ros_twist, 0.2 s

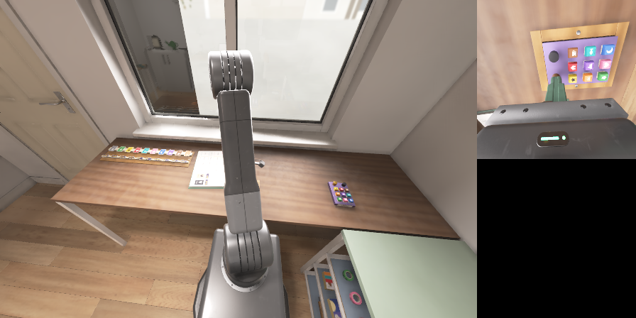R 451 34 51, 1 0 -100, -100 0 -1, 0. Base. Camera -91 8 740, 71 7 -70, 10 -100 0

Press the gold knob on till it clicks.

twist: {linear: {x: 0.004, y: 0.001, z: 0.040}, angular: {x: 0.00, y: 0.00, z: 0.00}}
gripper: {position: 0.000}
cmd_vel: {linear: {x: 0.000, y: 0.000}, angular: {z: 0.00}}
